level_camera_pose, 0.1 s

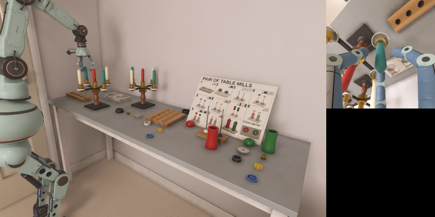R -545 217 1406, 2 100 1, 29 -2 96, 50, tips 0 -33 146, 28 16 147, -28 16 147. Base. Camera 475, 1 33 94, 100 -3 0
R364554602502600501529498596050t500500500i500500500m500500500 B500500500

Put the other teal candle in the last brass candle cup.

R364553602502600501529498596050i501501500m499501500
